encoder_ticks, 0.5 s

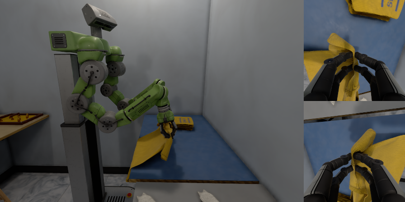R joints -9 -30 67 89 119 145 -50, 452 -149 168, 24 -1 -97, -97 0 -24, 0, tips 18 -9 146, 18 3 144, -18 7 147, -18 -9 147. L joints -11 -24 58 95 113 153 -55, 452 137 168, 24 0 -97, 97 0 24, 0, tips 18 6 146, 18 -8 146, -18 -6 147, -18 6 143. Torso joints 719. Base. Camera 380 -940 563, -3 97 -24, 100 3 -1
1944,1705,2808,3056,3405,3701,1477,0,18,-9,146,18,3,144,-18,7,147,-18,-9,147,1923,1775,2703,3127,3331,3789,1422,0,18,6,146,18,-8,146,-18,-6,147,-18,6,143,719,0,0,2048

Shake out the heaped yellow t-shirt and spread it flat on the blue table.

1949,1745,2781,3020,3419,3687,1485,0,18,37,109,18,-49,89,-18,-49,86,-18,49,85,1930,1811,2688,3077,3357,3769,1438,0,18,-36,110,18,46,89,-18,48,86,-18,-45,93,721,0,0,2048
